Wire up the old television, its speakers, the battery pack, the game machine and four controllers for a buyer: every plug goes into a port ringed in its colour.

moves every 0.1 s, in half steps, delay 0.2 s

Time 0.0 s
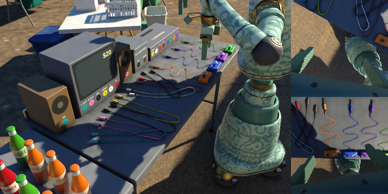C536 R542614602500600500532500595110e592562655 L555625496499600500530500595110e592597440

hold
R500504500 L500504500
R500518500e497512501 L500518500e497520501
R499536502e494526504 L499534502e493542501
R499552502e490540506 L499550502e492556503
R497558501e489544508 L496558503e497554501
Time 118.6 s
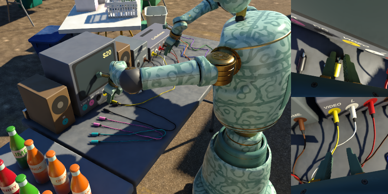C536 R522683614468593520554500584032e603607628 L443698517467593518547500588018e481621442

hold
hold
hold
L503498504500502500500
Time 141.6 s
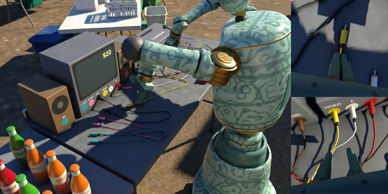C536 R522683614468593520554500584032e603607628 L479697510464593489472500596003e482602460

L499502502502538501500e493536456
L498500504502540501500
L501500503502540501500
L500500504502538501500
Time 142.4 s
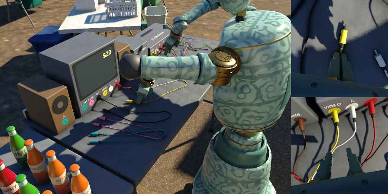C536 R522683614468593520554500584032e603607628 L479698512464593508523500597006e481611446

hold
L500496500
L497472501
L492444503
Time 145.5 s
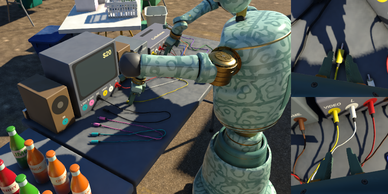C536 R522683614468593520554500584032e603607628 L469698513463593499498500600027e481611451

hold
L500502500
L500498500
L500472500
L497446501
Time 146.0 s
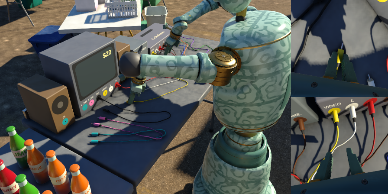C536 R522683614468593520554500584032e603607628 L469698513463593499498501600012e481610451

L491436500502504501500
L480446499500510500500
L476464499500520500500e504484478
L475478501500530500500e503494475
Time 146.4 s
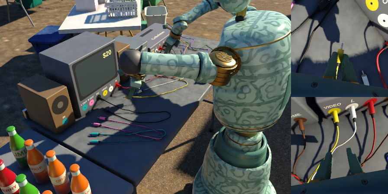C536 R522683614468593520554500584032e603607628 L467688513463593500500500600012e482605447

L472488502501536503500
L468492502502536501500
L466496501502536501500
L463496502502536501500
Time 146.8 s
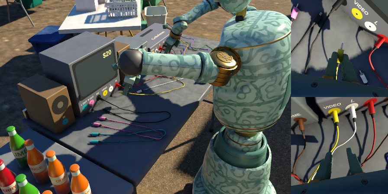C536 R522683614468593520554500584032e603607628 L462684514463593508521500598012e482605441

L466498501501536503500
L468502502501536503500
L469506505502534501500
L468512507502528501500
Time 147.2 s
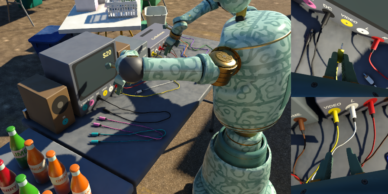C536 R522683614468593520554500584032e603607628 L454684515467593518548500588012e482609437

L467520508
L471528510499506502500
L480518508
L492506503
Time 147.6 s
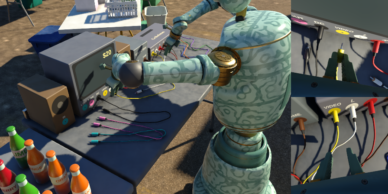C536 R522683614468593520554500584032e603607628 L447689516470593522559500581012e482613438

hold
hold
hold
hold
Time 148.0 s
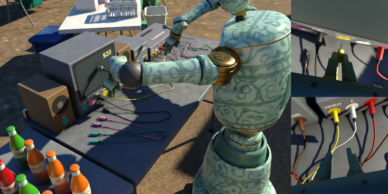C536 R522683614468593520554500584032e603607628 L446690517470593522559500580012e482613439

L503498499
hold
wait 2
L495500502
L488502507
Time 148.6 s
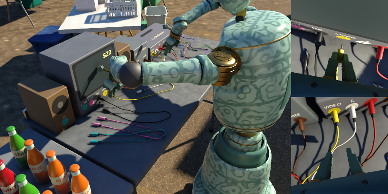C536 R522683614468593520554500584032e603607628 L446689517470593522559500580012e482613439

L484502510
L483500512
L482498514
L482498514502500501500
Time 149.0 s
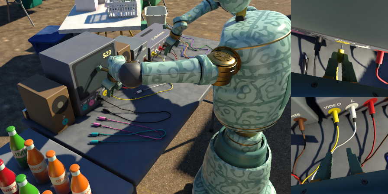C536 R522683614468593520554500584032e603607628 L443690519470593522559500580012e481614441

L481498515
L480498514
L485498513e498494517
Le499494511
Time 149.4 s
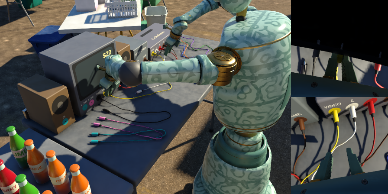C536 R523683613468593520554500584032e602607628 L441690520471593521560500580012e481615444

hold
L486498511
L487498509
L496498505
L504498497
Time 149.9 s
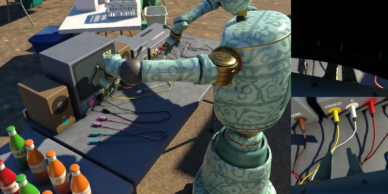C536 R523683613468593520554500584032e603607628 L441690521471593521559500580012e481614445

L505498498
L505498498
hold
hold
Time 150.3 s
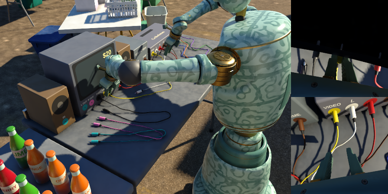C536 R522683614468593520554500584032e603607628 L440690521469593522559500581012e481614444

L505498498501500498521
hold
hold
hold
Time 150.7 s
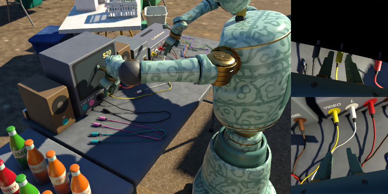C536 R522683614468593520554500584032e603607628 L441690520470593523559499581033e481614443

L508488497
L521466493
L532458493498494499500
L538468501498482499500
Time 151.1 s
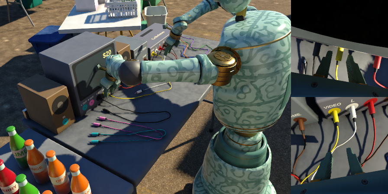C536 R522683614468593520554500584032e603607628 L444686519470593523559499581033e481612441

L539484510498472499500
L543494517498466499500
L546500520498462499500
L547502523498462499500
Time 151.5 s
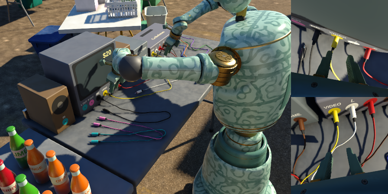C536 R522683614468593520554500584032e603607628 L452683521466593515541500591033e482607444

L547500523498462499500
L548500521500462500500
L548500521501462498500
L548500521499462497500
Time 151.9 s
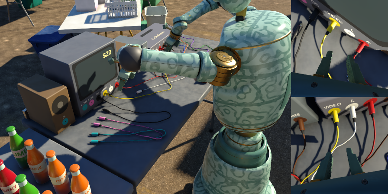C536 R522683614468593520554500584032e603607628 L461683526463593506515500599033e482604454

L547500523498462499500
L549500522498462499500
L549500522498462499500
L548500521500464500500
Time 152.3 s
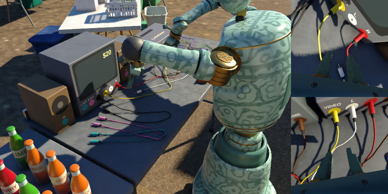C536 R522683614468593520554500584032e603607628 L470683530463593497491500600033e484600467

L548500521500464500500
L549500522499462497500
L548500521499464497500
L544500519500468500500
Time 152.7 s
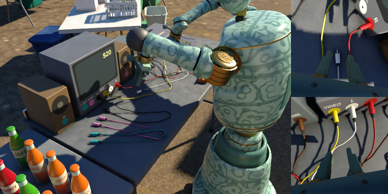C536 R522683614468593520554500584032e603607628 L480683534465593487465500594033e488597479

L533500514500476500500
L516498508
hold
L501500498500500500500
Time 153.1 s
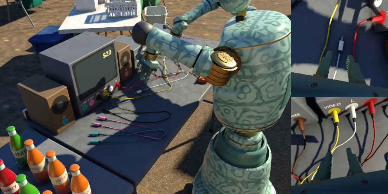C536 R522683614468593520554500584032e603607628 L486684538467593481449500586033e492596486

L501500498
hold
L495510497500500500496
L485528495500496500500
L478546491
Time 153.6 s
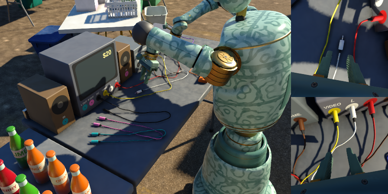C536 R522683614468593520554500584032e603607628 L486684538467593481449500586033e492596486

L476554490500496500500
L480550490499496502500
L485542490
L492528494500500500497
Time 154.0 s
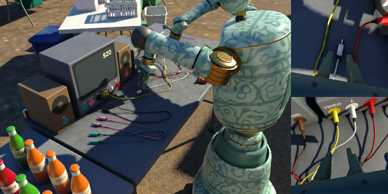C536 R522683614468593520554500584032e603607628 L482693536468593480447500585029e490604487

L497512496
hold
hold
L500502500500500500475
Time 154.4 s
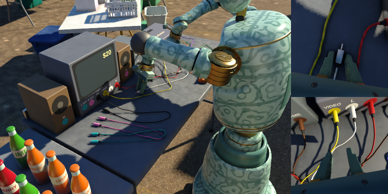C536 R522683614468593520554500584032e603607628 L480698535468593480446500584026e490606486

hold
hold
hold
L501484498
L499456497
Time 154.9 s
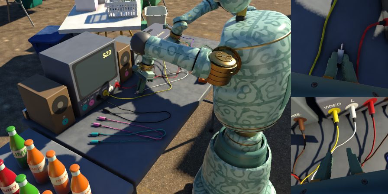C536 R522683614468593520554500584032e603607628 L480698535468593480446500584012e490606487

L495436496500502500500
L491442491500506500500
L484458488500516500500
L481476489500526500500
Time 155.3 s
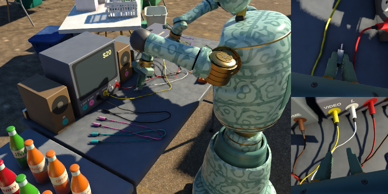C536 R522683614468593520554500584032e603607628 L479689535468593480447500585012e489599483

L482486491502534501500
L480490490502538501500
L479492488502538501500
L478496485500538500500
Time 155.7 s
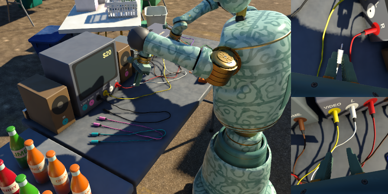C536 R522683614468593520554500584032e603607628 L475685533465593487465500594012e487598475

L477498484500538500500
L476498486502536501500
L476498486502536501500
L476498486501538503500
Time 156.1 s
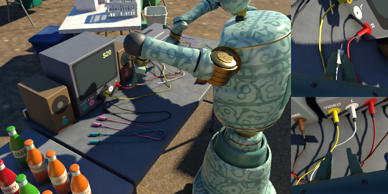C536 R522683614468593520554500584032e603607628 L470684530463593498495500600012e484600465

L477498484502538501500
L477498484502538501500
L478498485500538500500
L478500487500538500500
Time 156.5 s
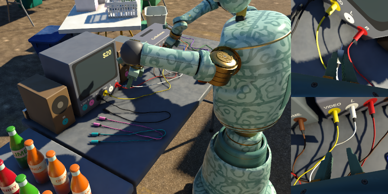C536 R522683614468593520554500584032e603607628 L465684527463593509522500598012e482604455

L478500489502536501500e499512462
L478500489502536501500e500512464
L477504493501534503500e500514473
L473508496501528503500e500514482
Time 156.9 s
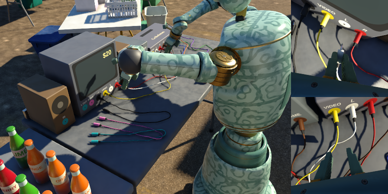C536 R522683614468593520554500584032e603607628 L461684524467593518547500588012e481606447

L468516502500520500500e498518495
L464526509
L470524512
L486512506
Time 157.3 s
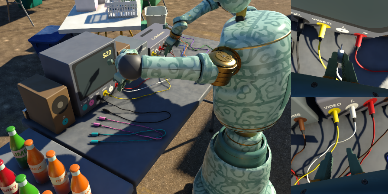C536 R522683613468593520554500584032e603607628 L454688525470593522560500580012e481610445

hold
L501498498
hold
L497500501
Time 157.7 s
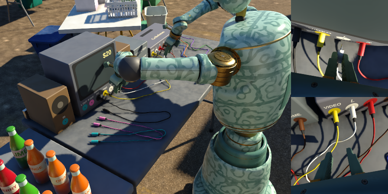C536 R522683613468593520554500584032e603607628 L452689526470593522559500580012e481612447

L494502504
L489502508502500501500
L483500512
L482498514
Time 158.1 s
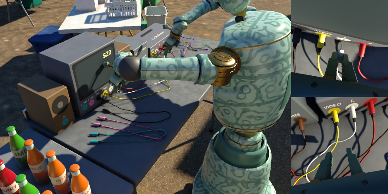C536 R522683614468593520554500584032e603607628 L451690526470593522560500580012e481612448

L482498514
L480498513
L478498514
L478498514
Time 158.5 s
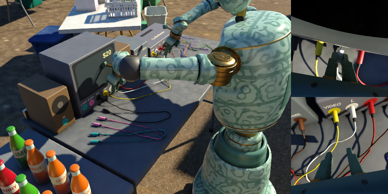C536 R522683613468593520554500584032e603607628 L448690529471593522560500580012e481613451

hold
hold
hold
L494498504502498505500
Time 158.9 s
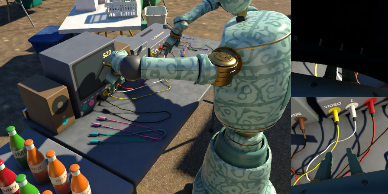C536 R523683613468593520554500584032e603607628 L447690530472593521560500580012e481614452

L501498498
L504498497
hold
hold
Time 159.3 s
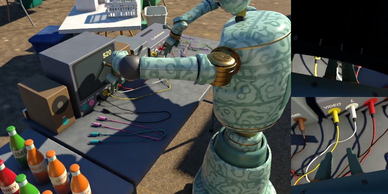C536 R522683614468593520554500584032e603607628 L447690530470593522559500581012e480613451

hold
L503498499500500500521
hold
hold
hold
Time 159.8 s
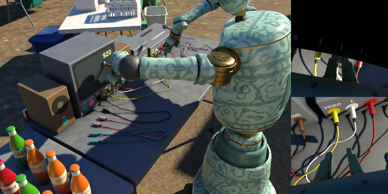C536 R522683614468593520554500584032e603607628 L447690530470593522559500581032e480613451

L502494496
L512474484
L520456463502498501500
L513462428500492500500e510472429
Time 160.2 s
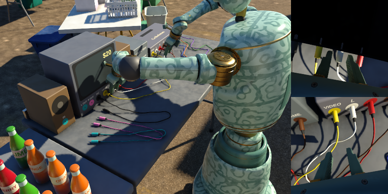C536 R522683614468593520554500584032e603607628 L448689529470593522559500581033e481612449

L500482400500488500500e515480414
L490496384500486500500e522496401
L487502385501486498500
L488502403498486499500
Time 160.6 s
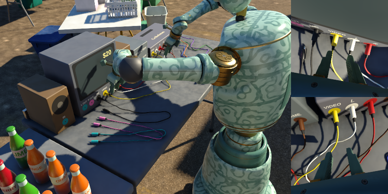C536 R522683614468593520554500584032e603607628 L449683510467592520553500585033e484608432

L493502428498490499500
L497500461
hold
hold
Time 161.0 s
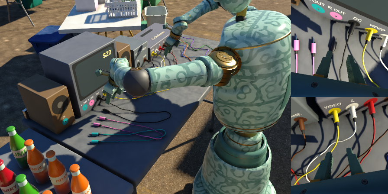C536 R522683614468593520554500584032e603607628 L447684495467593518547500588033e488610419

hold
L490520502500504500496
L480542504500508500494
L478556505500508500500
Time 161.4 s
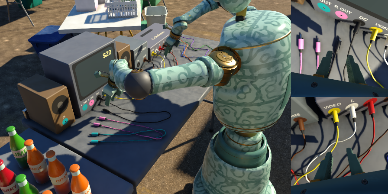C536 R522683614468593520554500584032e603607628 L446685495467593518548500588029e488611419

L479554506499508502500
L484546505
L488536505
L494522504
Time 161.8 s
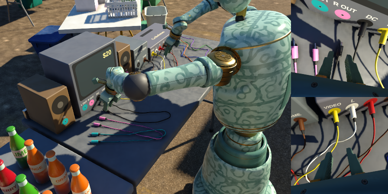C536 R522683614468593520554500584032e603607628 L442695496468593519553501585027e486616424

hold
L500504500
L500504500501500498473
hold
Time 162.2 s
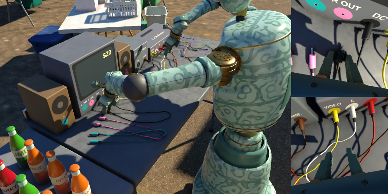C536 R522683613468593520554500584032e603607628 L441698497468593519553501585027e485617425

hold
hold
L504498502
L503474504
